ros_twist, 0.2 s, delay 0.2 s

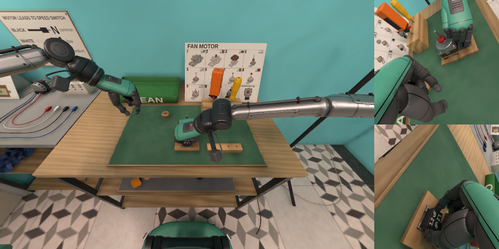R 436 3 39, 31 -7 -95, 4 100 -6, 18, tips 15 24 125, 15 69 126, 6 45 63, -10 42 56, -22 42 51. L 486 200 154, 0 0 -100, -26 97 0, 7, tips 15 -31 125, 16 -62 126, 7 -44 74, -10 -40 66, -22 -39 60. Base. Head 0 39. Camera 148 0 454, 68 0 -74, 0 -100 0

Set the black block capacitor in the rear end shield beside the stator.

right_twist: {linear: {x: -0.006, y: 0.001, z: -0.001}, angular: {x: 0.00, y: 0.00, z: 0.00}}
right_gripper: {position: 0.003}
right_thumb: {thumb_x: 0.000, thumb_y: 0.000, thumb_z: 0.000}
right_index: {index_x: 0.000, index_y: 0.000, index_z: 0.000}
right_middle: {middle_x: 0.000, middle_y: 0.000, middle_z: 0.000}
right_ring: {ring_x: 0.000, ring_y: 0.000, ring_z: 0.000}
right_little: {little_x: 0.000, little_y: 0.000, little_z: 0.000}
left_twist: {linear: {x: 0.000, y: 0.000, z: 0.000}, angular: {x: 0.00, y: 0.00, z: 0.00}}
left_gripper: {position: 0.007}
left_thumb: {thumb_x: 0.000, thumb_y: 0.000, thumb_z: 0.000}
left_index: {index_x: 0.000, index_y: 0.000, index_z: 0.000}
left_middle: {middle_x: 0.000, middle_y: 0.000, middle_z: 0.000}
left_ring: {ring_x: 0.000, ring_y: 0.000, ring_z: 0.000}
left_little: {little_x: 0.000, little_y: 0.000, little_z: 0.000}
cmd_vel: {linear: {x: 0.000, y: 0.000}, angular: {z: 0.00}}
head: {pan: 0.00, tilt: 0.00}
